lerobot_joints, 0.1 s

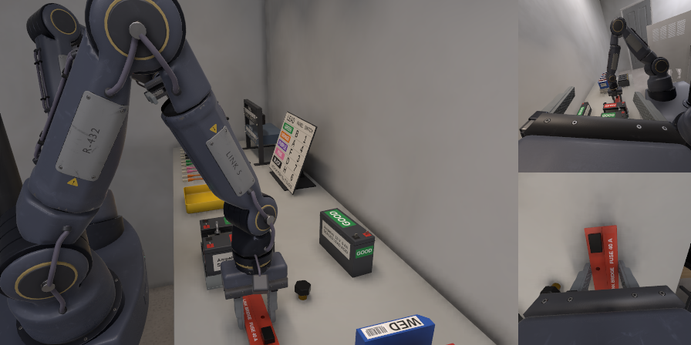R joints -9 30 -16 125 -27 27 -62, 361 -225 13, 0 0 -100, -99 13 0, 48. L joints 36 0 -1 105 56 111 36, 322 243 391, 10 -99 -7, -92 -6 -39, 110. Torso joints 561. Camera 209 -689 484, 32 88 -35, 93 -36 -4
{"right_j1.pos": -9.2, "right_j2.pos": 30.3, "right_j3.pos": -15.8, "right_j4.pos": 125.0, "right_j5.pos": -27.5, "right_j6.pos": 26.6, "right_j7.pos": -62.1, "right_grip.pos": 43, "left_j1.pos": 36.4, "left_j2.pos": 0.4, "left_j3.pos": -1.5, "left_j4.pos": 105.0, "left_j5.pos": 56.2, "left_j6.pos": 110.9, "left_j7.pos": 35.8, "left_grip.pos": 100, "t1.pos": 561.2}

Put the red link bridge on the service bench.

{"right_j1.pos": -9.3, "right_j2.pos": 30.5, "right_j3.pos": -15.9, "right_j4.pos": 125.0, "right_j5.pos": -27.6, "right_j6.pos": 26.5, "right_j7.pos": -62.0, "right_grip.pos": 58, "left_j1.pos": 36.4, "left_j2.pos": 0.4, "left_j3.pos": -1.4, "left_j4.pos": 105.0, "left_j5.pos": 56.2, "left_j6.pos": 110.9, "left_j7.pos": 35.9, "left_grip.pos": 100, "t1.pos": 561.1}
